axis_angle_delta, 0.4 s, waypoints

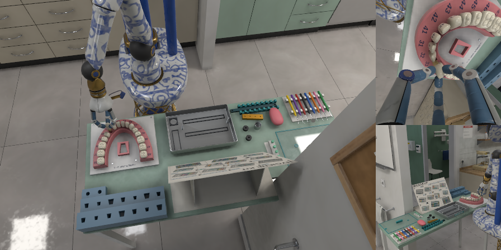R 340 -204 98, 34 -7 -94, 92 -17 35, 15, tips 0 -15 146, 16 8 146, -13 8 146. Base. Camera 936 14 1030, -48 11 -87, 21 98 0

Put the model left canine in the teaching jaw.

position: 0.0 -0.1 -1.0; rotation: 0.94 -0.32 0.10 0.4; gripper: 0.0; thumb: 0.0 0.6 -0.3; index: -1.0 -0.7 -0.6; middle: 0.8 -0.2 -0.4
base: 0.0 0.0 0.0
